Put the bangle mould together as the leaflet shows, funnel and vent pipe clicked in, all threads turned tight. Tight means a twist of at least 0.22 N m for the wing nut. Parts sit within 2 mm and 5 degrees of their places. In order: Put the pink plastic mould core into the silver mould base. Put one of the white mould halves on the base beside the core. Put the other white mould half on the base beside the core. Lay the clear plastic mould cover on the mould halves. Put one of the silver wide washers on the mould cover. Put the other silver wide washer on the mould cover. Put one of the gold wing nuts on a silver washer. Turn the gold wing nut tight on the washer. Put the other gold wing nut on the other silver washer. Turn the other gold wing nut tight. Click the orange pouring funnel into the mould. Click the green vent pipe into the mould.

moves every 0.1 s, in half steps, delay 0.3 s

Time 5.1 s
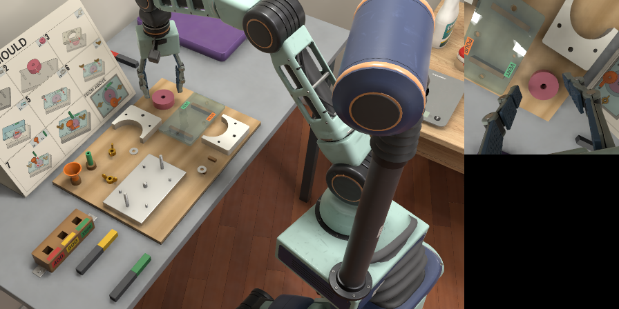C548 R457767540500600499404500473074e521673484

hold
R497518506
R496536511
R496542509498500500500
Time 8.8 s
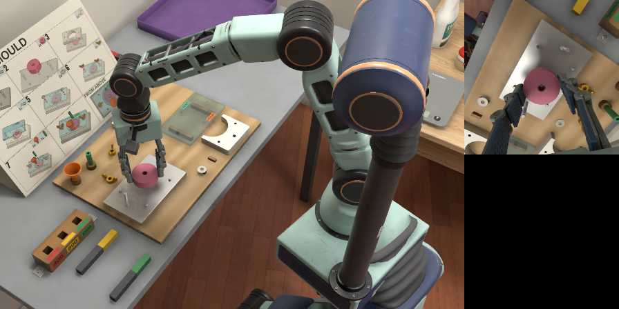C548 R453765467500600499404500473058e533659456

hold
R498508498
R497516495
R497522495
R498520500
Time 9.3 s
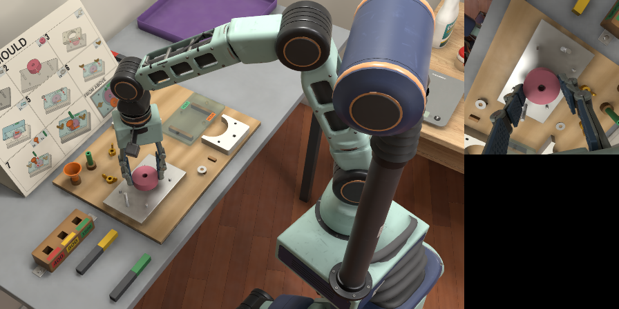C548 R453767467500600499404499473058e532660456

R500514500
hold
hold
hold
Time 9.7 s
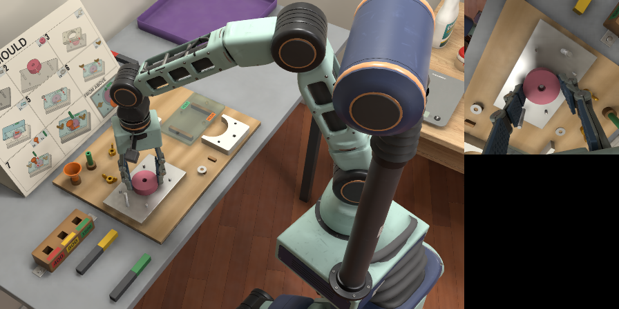C548 R453771467500600499404500473058e530661456

R500500498502500500512
hold
R500500500
hold
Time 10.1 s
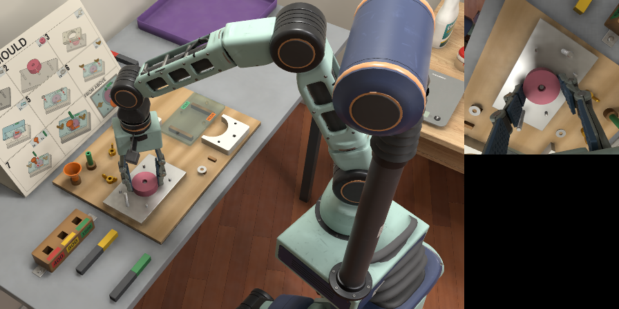C548 R453771467500600499404499473058e530661456

hold
hold
R505476505498498500500
R516452515500494500510
R544444540500484500500
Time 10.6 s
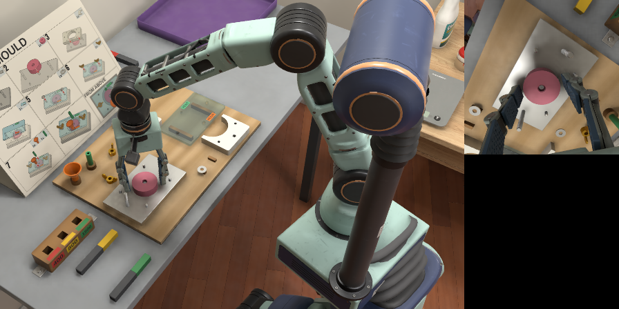C548 R453771467499600500404499473070e531661455

R570454563500472498518
R587472581500462500500
R593490584500456500511
R592504586500452498500
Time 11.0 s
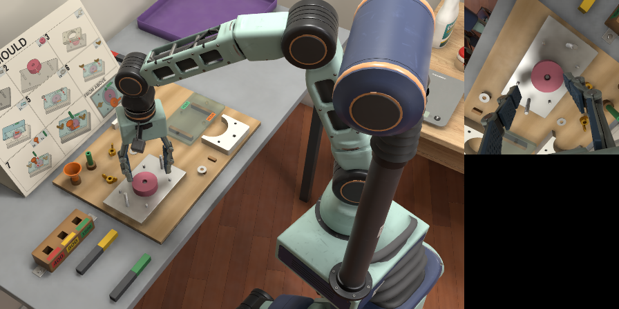C548 R459762473499600500407499464082e541656456

R592512588500452498512
R590524585500456498500
R587534579502460498509
R573538568502468498500
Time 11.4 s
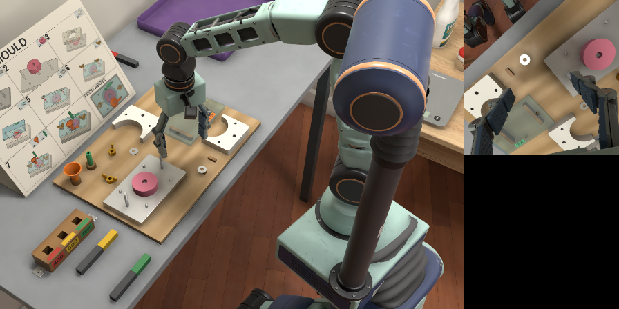C548 R477760489499600499421499439097e551654457

R554534550502478498500
R530522528
R512508510
hold
